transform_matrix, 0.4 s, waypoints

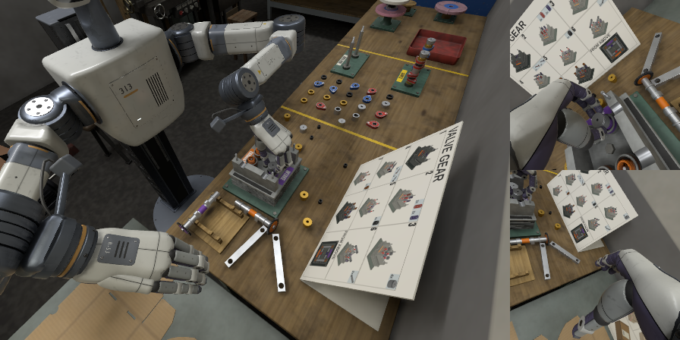R 563 -285 252, 0 0 -100, 76 65 0, 96, tips 15 -12 123, 21 106 124, 4 106 125, -13 107 122, -28 104 102. L 532 65 128, 0 0 -100, -100 0 0, 20, tips 15 -29 125, 24 -64 125, 7 -64 125, -10 -42 57, -22 -41 53. Camera 765 -271 657, -40 44 -80, 80 60 -6
right matrix: -0.648 0.762 -0.001 0.563 0.762 0.648 0.000 -0.285 0.001 -0.001 -1.000 0.252; gripper: 0.096; thumb: 0.015 -0.012 0.123; index: 0.021 0.106 0.124; middle: 0.004 0.106 0.125; ring: -0.013 0.107 0.122; little: -0.028 0.104 0.102
left matrix: -0.001 -1.000 0.000 0.532 -1.000 0.001 0.002 0.065 -0.002 0.000 -1.000 0.128; gripper: 0.020; thumb: 0.015 -0.029 0.125; index: 0.024 -0.064 0.125; middle: 0.007 -0.064 0.125; ring: -0.010 -0.042 0.057; little: -0.022 -0.041 0.053

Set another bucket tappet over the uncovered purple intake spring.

left matrix: -0.001 -1.000 0.000 0.532 -1.000 0.001 0.002 0.065 -0.002 0.000 -1.000 0.114; gripper: 0.005; thumb: 0.015 -0.036 0.122; index: 0.024 -0.061 0.125; middle: 0.007 -0.060 0.124
